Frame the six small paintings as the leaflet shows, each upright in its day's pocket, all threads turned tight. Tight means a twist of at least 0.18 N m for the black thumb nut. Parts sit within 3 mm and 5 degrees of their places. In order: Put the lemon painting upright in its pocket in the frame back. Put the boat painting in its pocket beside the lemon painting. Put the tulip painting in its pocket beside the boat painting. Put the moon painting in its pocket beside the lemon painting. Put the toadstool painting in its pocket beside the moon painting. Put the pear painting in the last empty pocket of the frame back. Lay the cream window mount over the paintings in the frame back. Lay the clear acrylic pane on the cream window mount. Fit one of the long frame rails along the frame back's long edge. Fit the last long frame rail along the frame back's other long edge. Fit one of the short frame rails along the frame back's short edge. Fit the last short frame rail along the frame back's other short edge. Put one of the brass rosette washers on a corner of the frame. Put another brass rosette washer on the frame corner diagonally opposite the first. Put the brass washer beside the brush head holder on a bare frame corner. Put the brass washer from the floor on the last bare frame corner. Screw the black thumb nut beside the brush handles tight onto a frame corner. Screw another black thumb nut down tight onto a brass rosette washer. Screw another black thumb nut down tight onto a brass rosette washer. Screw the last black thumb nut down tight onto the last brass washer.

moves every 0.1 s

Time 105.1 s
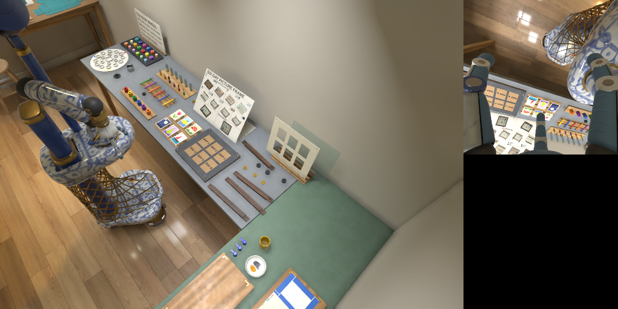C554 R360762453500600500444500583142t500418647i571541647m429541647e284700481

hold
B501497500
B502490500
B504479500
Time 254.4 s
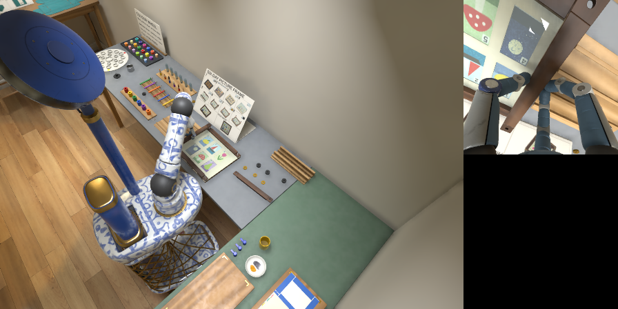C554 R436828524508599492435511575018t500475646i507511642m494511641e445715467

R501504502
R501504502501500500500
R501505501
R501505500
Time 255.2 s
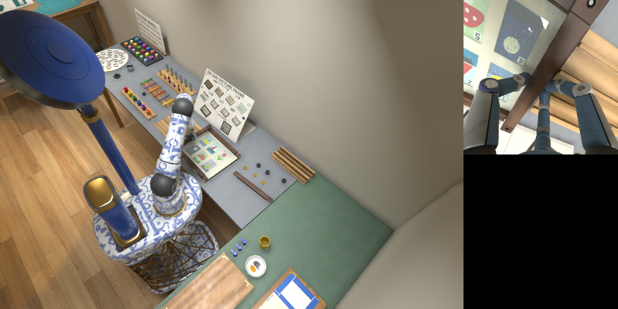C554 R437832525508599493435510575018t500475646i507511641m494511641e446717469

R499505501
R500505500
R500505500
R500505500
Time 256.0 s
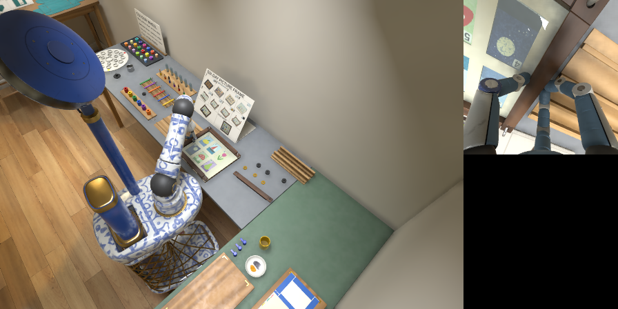C554 R436836525507599493435510575018t500474646i507511641m494511641e445720470

R500501500
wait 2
R500500500501500501500t500514495i494493496m506493496
R500499500502500502500t500503499i499498499m501498499
R500498500503500503500t500499500i501500500m499500500
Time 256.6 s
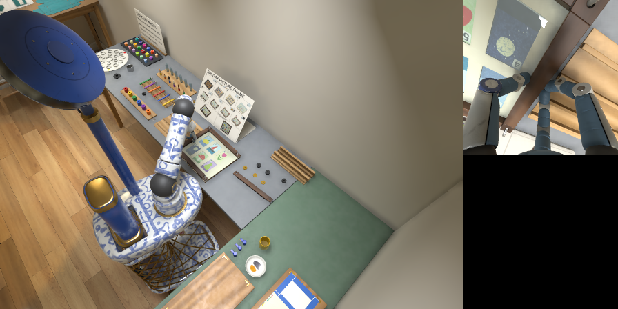C554 R436836525507600494435509575018t500474646i507511641m494511641e446720470

R500498500503500503500t500499500i501501500m499501500
R500498500503500503500t500499500i502501500m498501500
R501498499503500503500t500498499i502501500m498501500
R501498499503500503500t500496500i509503502m490503502
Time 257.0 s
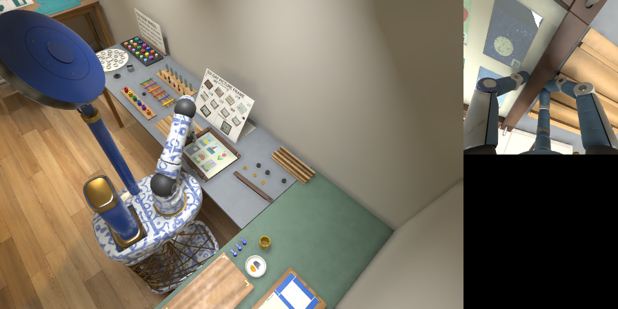C554 R436835525502600499435502576023t500471647i509512642m492512642e449718468

R500499499503500502500t500496500i512503504m487503504
Rt500498500i513502504m486502504
Rt500501500i510501503m490501503
Rt500502500m493501502
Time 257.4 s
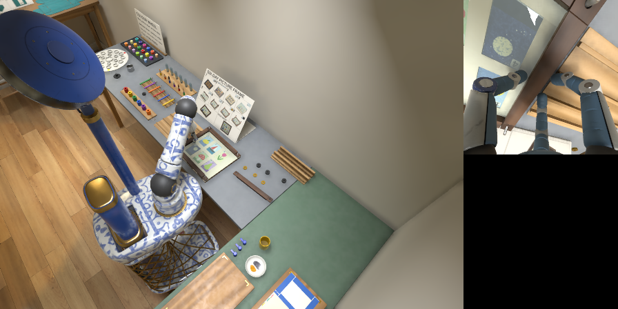C554 R436835525500600501434499576039t500468646i521515645m480515645e450717467

Ri504500501
R501498500t500498500i505502500m495502500
R501490500i504502500m496501500
R503481498500502501500m497501500
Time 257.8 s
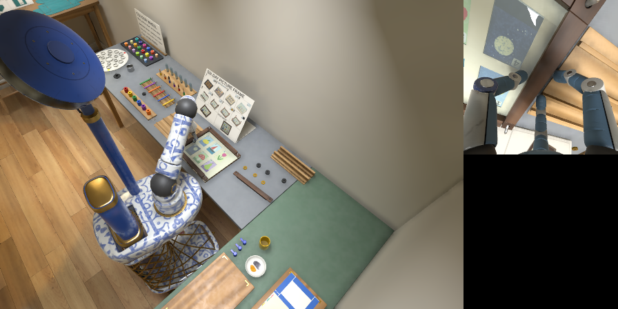C554 R437834525500600501435499576047t500468646i527516646m473516646e450716466

R511479490500506501500
R521482481500511500500
R531486474500515500500
R537491468499517500500
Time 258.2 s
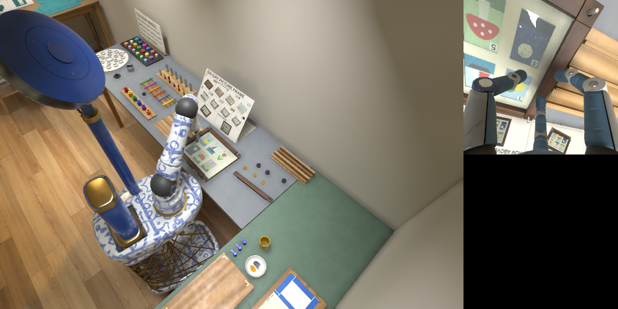C554 R444826518500600502446498584049t500467646i528516646m472516646e452708458

R541495465499518500500
R542497465499518500500
R541499465499518500500
R541500465499518500500
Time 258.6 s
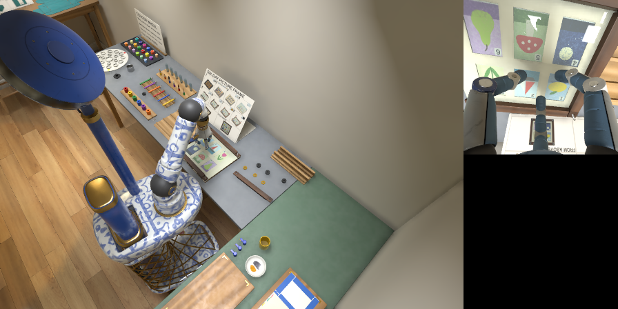C554 R461825504500600502469499595049t500467646i528517646m472516646e458702449

R541500464499518500500
R541501464499518500500
R541502465499518500500
R541502466500518500500
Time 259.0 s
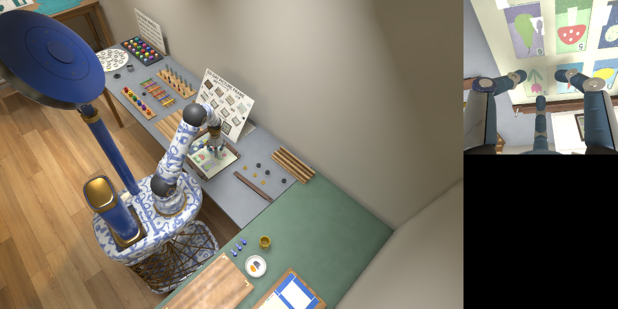C554 R479825489500600501496499600049t500467646i528517646m472516646e464699440

R542502465500518500500
R541502464499518500500
R541503464499517500500
R541503465499517499500
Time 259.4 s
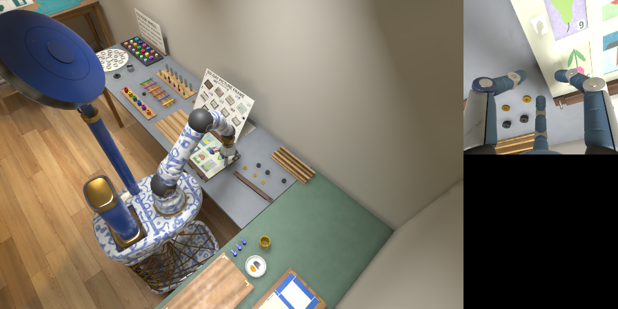C554 R496826474499600501521500598049t500467646i528517646m472516646e470699432

R542503465500518499500
R541503466500518500500
R541503465499518500500
R541503465499518500500
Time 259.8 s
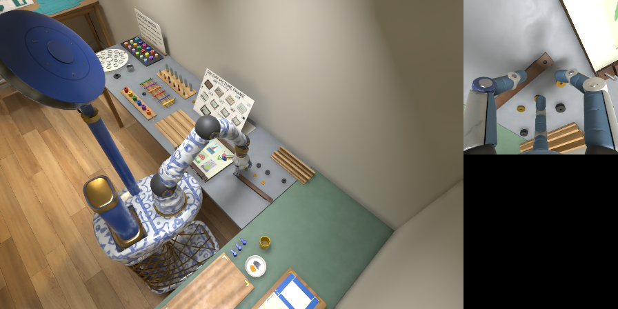C554 R511827461500600501543500590049t500467646i528517646m472516646e477701426

R538503467500517500500
R534503470500515500500
R527502476500512499500
R519502484500509499500
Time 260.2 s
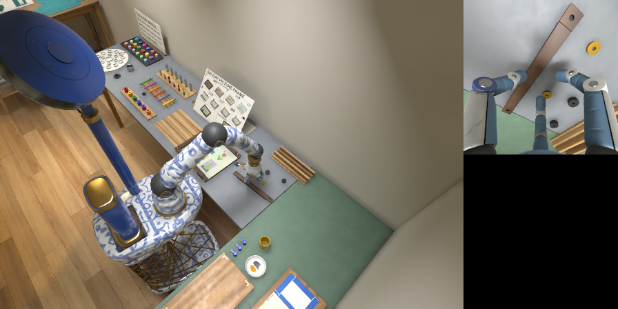C554 R528829447499600500564500577049t500467646i528517646m472516646e483705420

R510501492
R503500497
hold
hold
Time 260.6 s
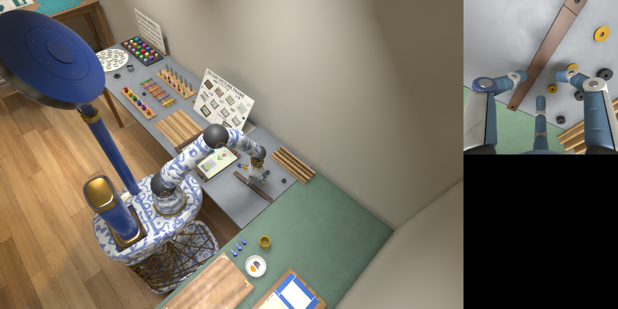C554 R530829445500600500567500574049t500467646i528517646m472516646e484705419

R499507498
R499515496
R499520495
R499520497t500502500i498499500m502499500
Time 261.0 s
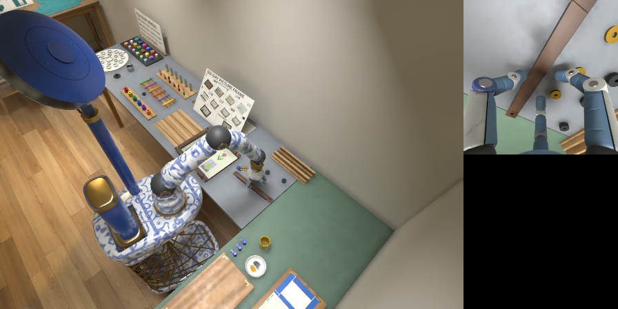C554 R530835443500600500567500574049t500467646i528517646m472516646e486708419

R498518498t500508500i493496500m507496500
R499514499499500500500t500512500i490494500m510494500
R500508500498500501500t500512500i490494500m510494500
R501503501498500502500t500506500i490494500
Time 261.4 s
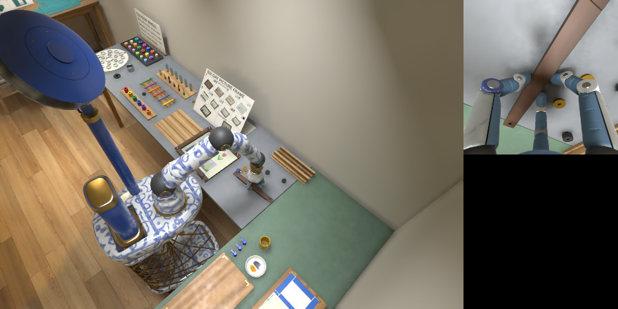C554 R530840443499600499567502574033t500475648i520513647m480513647e489712421

R500502501498500503500t500505497i496496497m505496497
R500502500497500503500t500512494i491492493m510492493
R500502500497500502500t500517491i488489490m514488490
R500501501497500502500i489489492m512489492
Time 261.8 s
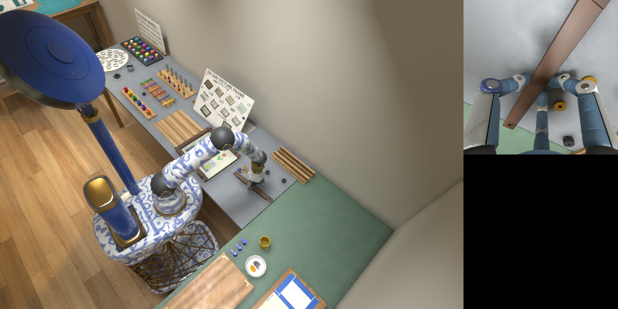C554 R530841443496600495567506574026t500475646i515512644m485512644e490714423

R500500501497500503500t500517493i487489493m513489493
R501500501497500503500i490490494m510489494
Ri491490495
Ri494490496m506489495
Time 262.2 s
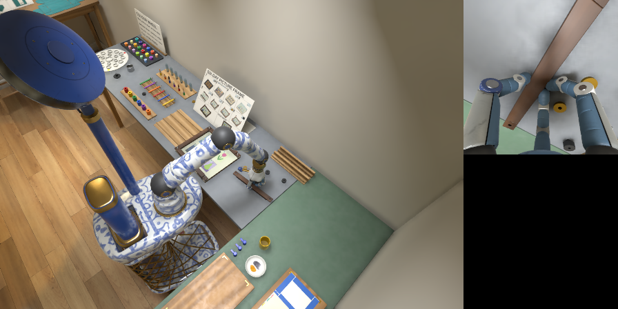C554 R530841443492599492567511574020t500475646i510512642m491512642e490715425

hold
hold
R500491499i496489496m505489496
R499480500500499500500
R497474502500494500500
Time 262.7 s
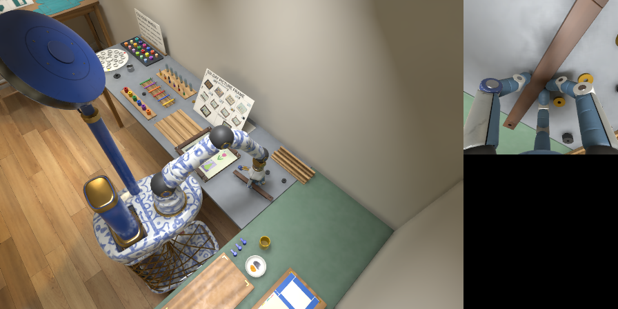C554 R530836443492599492566511574020t500475647i509511642m491512643e489713424

R493473505500487500500i496488496m504488495
R486475511500481500500
R478478516500477500500
R473483520500474500500
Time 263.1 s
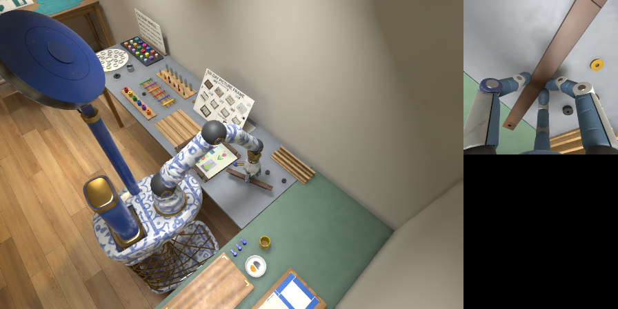C554 R524827447495599490546511588020t500475647i509511643m491511643e482705423

R470487521500474500500i497488496m503487496
R469490522500474500500
R469491522499474500500
R469493522499474500500i494491495m507490495
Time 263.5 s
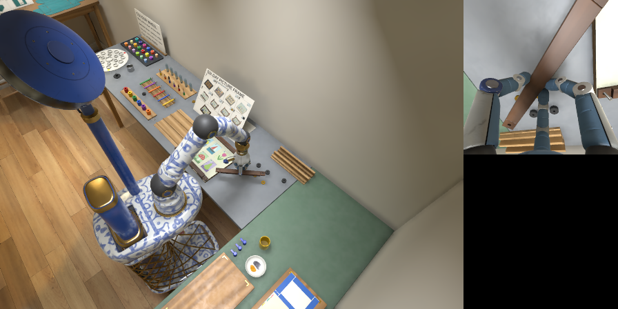C554 R510822457501599488505512599020t500474647i509511643m491511643e474699426

R468495523500474501500
R468496523500474501500e490494504
R468497522500474500500
R468499522500474500500
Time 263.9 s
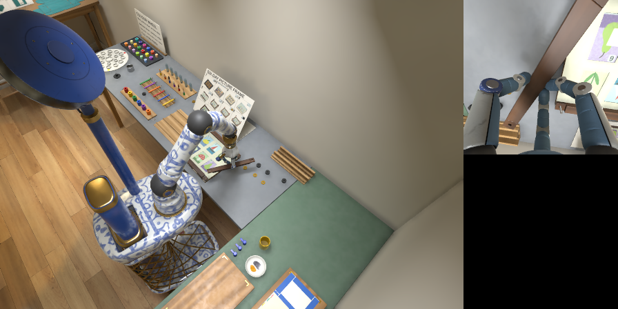C554 R497821467505599489468512594020t500475647i509511642m491511643e469696428

R469501522500475501500
R471504521501476501500
R475508518501479500500
R484512511500485500500
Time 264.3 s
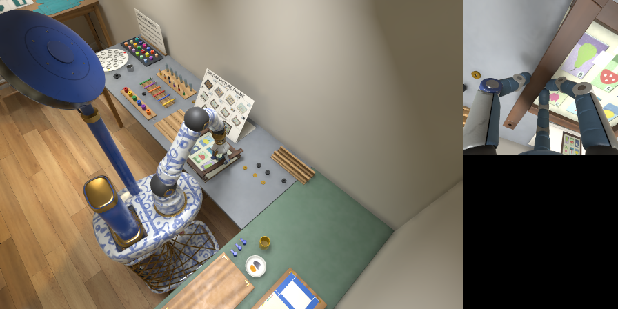C554 R486823475508599491439512578020t500475647i509511642m491511643e465696433

R492513506500491500500
R497508502500496500500
R499503500
hold
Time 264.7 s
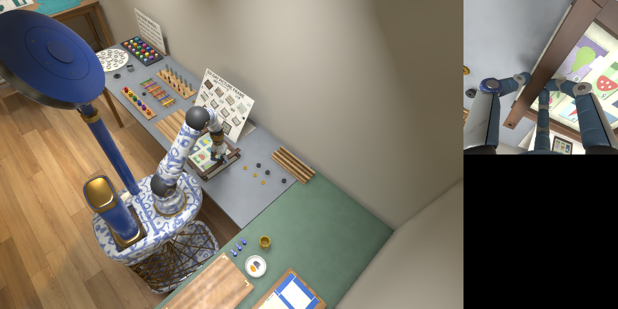C554 R484826476508599492435512575020t500475647i509511642m491511643e466698436

hold
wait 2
R500501499
R500503499
R500505499500500501500
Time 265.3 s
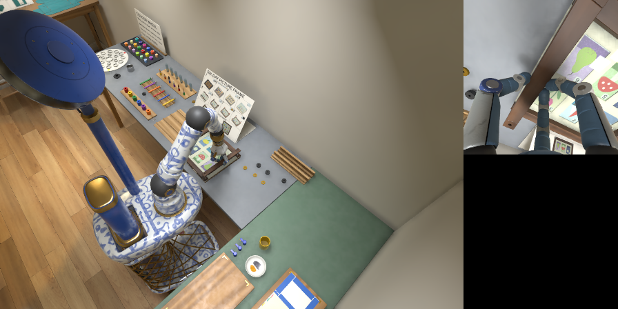C554 R484827476508599492435512575020t500475647i509511642m491511643e466699436

R500505499
R500505500500500501500
R500505500
R500505500
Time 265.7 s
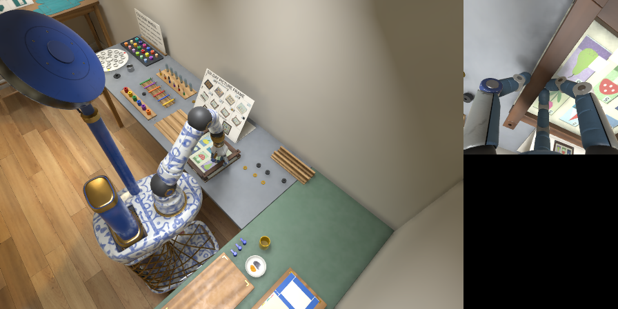C554 R485829475507599491435511575020t500475647i509511642m491511643e468700437

R500505499
R500505499
R500505500
R500505500
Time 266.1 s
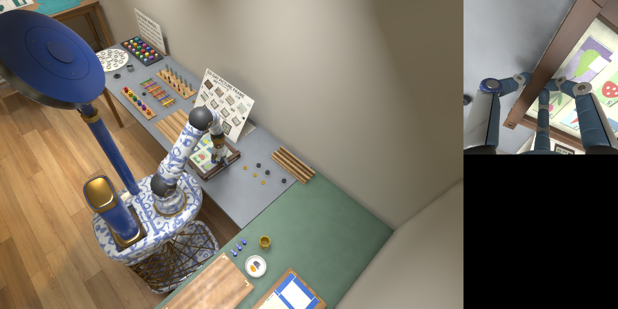C554 R485832475507599492435511575020t500475647i509511642m491511643e469701438

R500505499
R500504499
R500504499
R500505500
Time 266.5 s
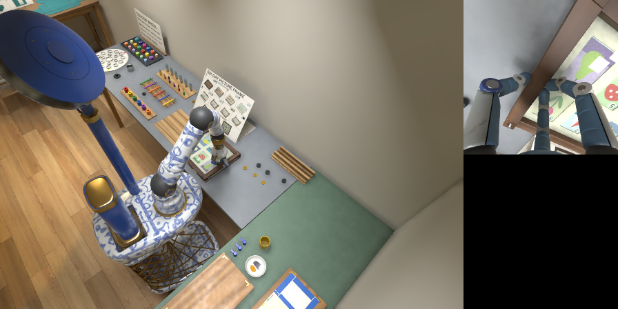C554 R484834475507599492435511575020t500475647i509511642m491511643e469702439

R500505500
R501505500
R500505499
R500504499
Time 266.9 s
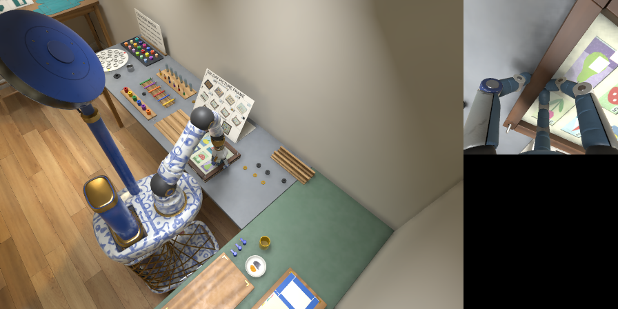C554 R485836475507599492435511575020t500475647i509512642m492512643e470704440

Ri495489495m505489495
hold
hold
R500500500501500501500t500511496i497494497m504494497
R501499499503500502500t500502500i499499500m501499500
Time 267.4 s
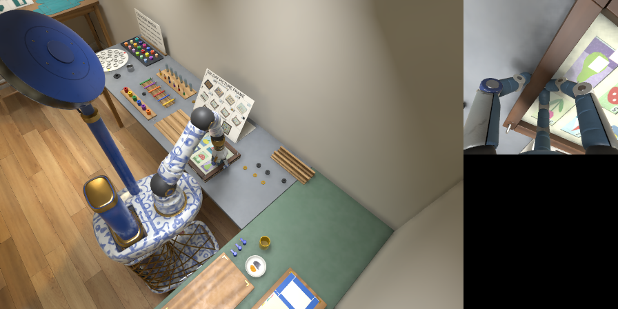C554 R485836475506600493435510575020t500475647i509512642m492512643e470704440

R501498499503500503500t500499500i501500500m499500500
R501498499503500503500t500498500i501501500m498501500
R501499500503500503500t500498500i502500500m498500500
R500499500503500502500t500498500i503501500m497501500
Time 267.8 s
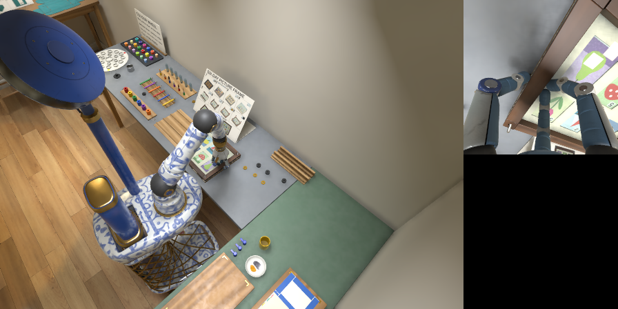C554 R485835475502600497435504575024t500472647i510513642m491513643e473704437

R500498499503500502500t500495500i510502502m489503502
R501498499503500503500t500497500i513502503m486502503
Ri512501503
Rt500501499i508501502m492500502
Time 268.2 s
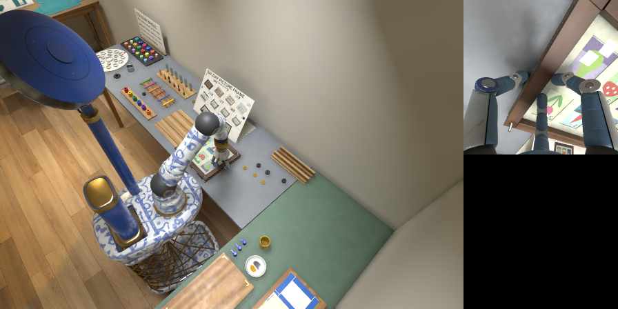C554 R485835475499600500434499576040t500469647i522515645m478515646e475703433

hold
Ri503500501m497500501
R500498500t500503500i500499501m501498500
R501490500500499500500t500501500i499499500
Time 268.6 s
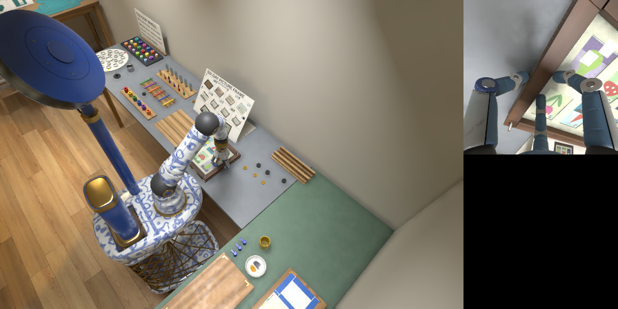C554 R485834475499600500434500575041t500471646i525515646m475514646e475703433

R504483500500497500500t500506498i492495497m509495497
R517484500501492500500t500501500i500499500m501500500
R531491500501486500500t500505499i494496498m506497498
R544500499500481500500t500499502i502501502m497501502
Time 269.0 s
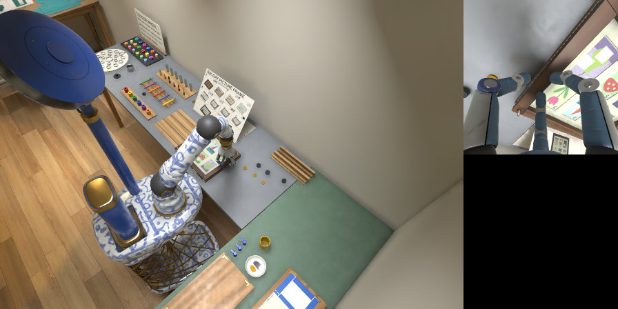C554 R491829475499600501426499568034t500474646i522512645m479512645e477702427

R551505499500479500500t500502500i497499500m503498500
R552508500500478499500t500499501i502502502m497502502
R548509499501479499500
R537509499501484499500
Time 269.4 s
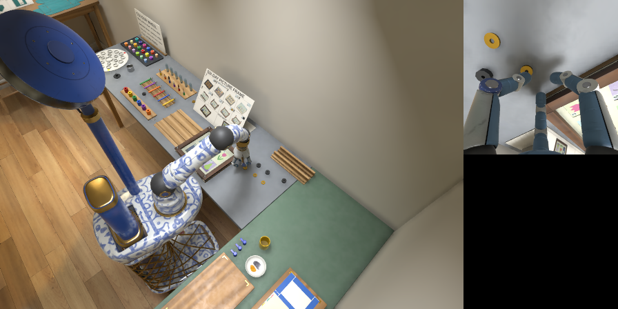C554 R514832475499600500408499539034t500474647i522513647m478513647e489712422

R526507499500489499500i501500500
R513504500500494499500
R504501501
hold
